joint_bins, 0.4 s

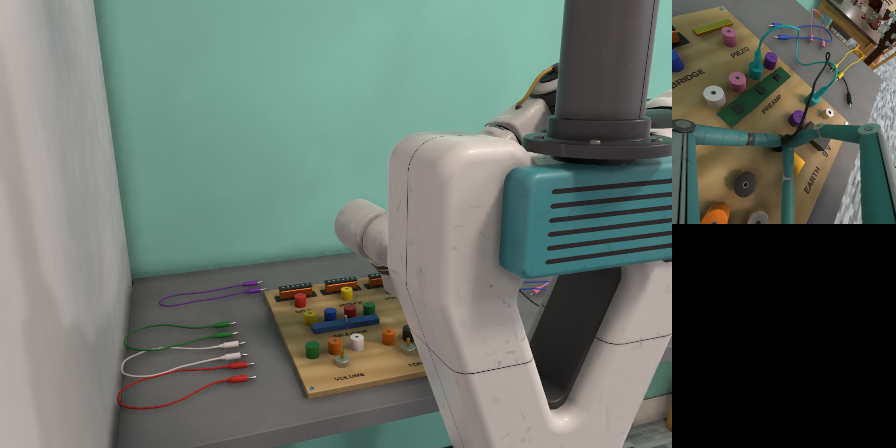R joints 102 22 -126 122 76 -99 -95, 493 -194 27, 17 -62 -77, -96 -26 1, 5, tips 0 -10 164, 7 7 166, -2 8 166. Torso joints 334. Base. Camera -292 259 516, 91 -28 -31, -29 -96 -1

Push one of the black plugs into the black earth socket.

129 137 131 131 126 137 121 14 128 118 132 139 137 135 119 138 136 128 128 128 128
